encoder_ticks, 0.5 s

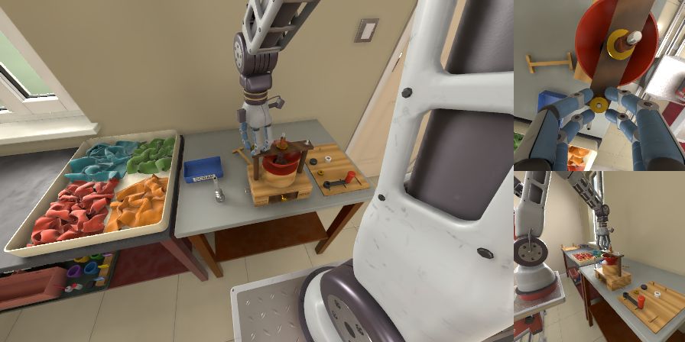R joints -11 13 118 0 50 171, 729 86 230, -1 0 -100, -94 -35 1, 16, tips 18 -16 146, 18 16 146, -18 16 147, -18 -15 147. Torso joints 372. Camera 303 173 583, 67 -14 -73, -21 -98 0
1920,2194,3390,2048,2613,3995,16,18,-16,146,18,16,146,-18,16,147,-18,-15,147,372

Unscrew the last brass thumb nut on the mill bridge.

1919,2194,3389,2046,2613,3929,7,18,-12,146,18,11,146,-18,11,147,-18,-10,147,372
